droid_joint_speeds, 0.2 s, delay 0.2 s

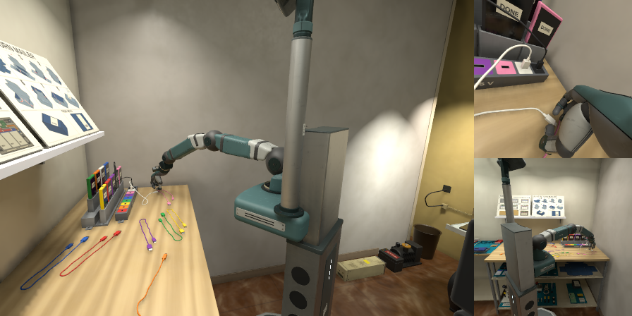R joints -1 76 41 29 9, 837 28 23, -4 9 -99, 99 -11 -5, 13, tips 17 28 106, 18 67 108, 6 44 74. Torso joints 650. Base. Camera -321 791 501, 59 -78 -20, -80 -60 3

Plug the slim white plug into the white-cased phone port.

[0.00, 0.25, -0.34, -0.02, -0.20, 0.92, 0.000, 0.006, -0.002, 0.000, -0.004, -0.005, 0.000, 0.000, -0.005, 0.000, 0.000, 0.000, 0.00]
